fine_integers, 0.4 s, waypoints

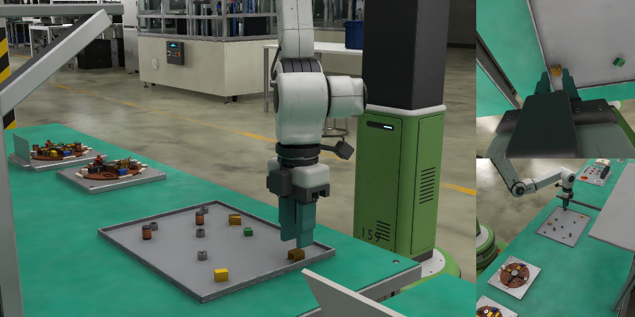R 629 346 47, 0 0 -100, -2 -100 0, 27. Base. Camera 1264 1003 411, -60 -76 -25, -78 62 -1
62904,34570,4696,-31405,271,-66,2723,0,0,0

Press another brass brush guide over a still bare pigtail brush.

62931,34462,2732,-31410,274,-50,2723,8,-6,-3
